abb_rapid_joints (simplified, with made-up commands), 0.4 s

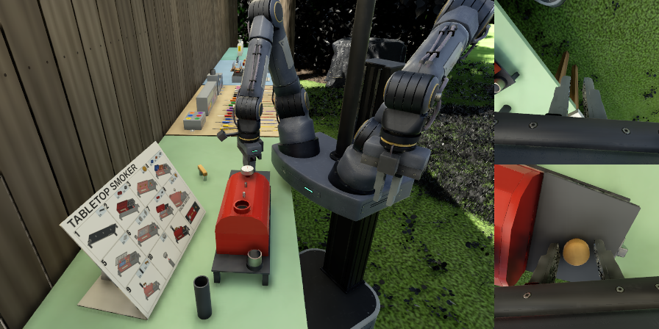R joints -40 30 -13 123 -18 39 -125, 335 -65 151, 0 0 -100, -21 -98 0, 43. L joints 17 -12 -7 114 -21 71 2, 272 388 298, 0 0 -100, -34 94 0, 16. Torso joints 575. Base. Camera 791 708 675, -44 -76 -48, -86 51 -1
T_ROB_R: MoveAbsJ [-40.3,30.3,-13.5,122.6,-17.9,38.8,-124.9], v10, fine, tool0;
T_ROB_R: g_MoveTo 43.1;
T_ROB_L: MoveAbsJ [17.3,-12.4,-6.7,114.1,-20.9,71.0,1.6], v10, fine, tool0;
T_ROB_L: g_MoveTo 15.5;
Set_torso [574.6];
Set_base [0.0,0.0,0.0];

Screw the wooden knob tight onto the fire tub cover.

T_ROB_R: MoveAbsJ [-30.5,29.6,-1.6,122.7,-26.5,40.9,-160.8], v150, fine, tool0;
T_ROB_L: MoveAbsJ [17.3,-12.4,-6.7,114.0,-21.0,71.1,1.6], v10, fine, tool0;
Set_base [0.1,0.1,0.0];
